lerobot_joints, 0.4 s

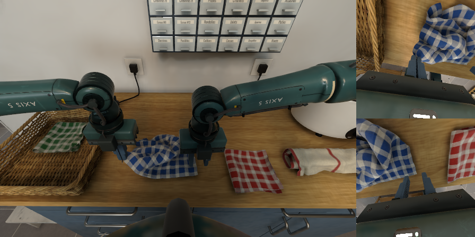R joints 101 26 -106 117 -86 76 -94, 359 -59 965, 0 -1 -100, 5 -100 1, 33. L joints 96 48 -96 124 -88 87 -103, 363 159 991, 0 0 -100, 1 -100 0, 2. Torso joints 423. Base. Head 0 42. Camera 113 0 1357, 74 0 -67, 0 -100 0
{"right_j1.pos": 101.0, "right_j2.pos": 26.2, "right_j3.pos": -106.2, "right_j4.pos": 116.9, "right_j5.pos": -86.3, "right_j6.pos": 75.9, "right_j7.pos": -94.0, "right_grip.pos": 30, "left_j1.pos": 95.7, "left_j2.pos": 47.6, "left_j3.pos": -96.0, "left_j4.pos": 124.1, "left_j5.pos": -87.8, "left_j6.pos": 86.7, "left_j7.pos": -103.5, "left_grip.pos": 1, "t1.pos": 422.5, "forward.pos": 0.0, "left.pos": 0.0, "turn_left.pos": 0.0, "pan.pos": 0.1, "tilt.pos": 42.0}

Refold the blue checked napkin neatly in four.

{"right_j1.pos": 97.3, "right_j2.pos": 21.3, "right_j3.pos": -107.9, "right_j4.pos": 114.7, "right_j5.pos": -90.5, "right_j6.pos": 73.5, "right_j7.pos": -91.2, "right_grip.pos": 30, "left_j1.pos": 95.7, "left_j2.pos": 47.7, "left_j3.pos": -96.0, "left_j4.pos": 124.1, "left_j5.pos": -87.8, "left_j6.pos": 86.6, "left_j7.pos": -103.6, "left_grip.pos": 0, "t1.pos": 422.6, "forward.pos": 0.0, "left.pos": 0.1, "turn_left.pos": 0.0, "pan.pos": 0.1, "tilt.pos": 42.0}
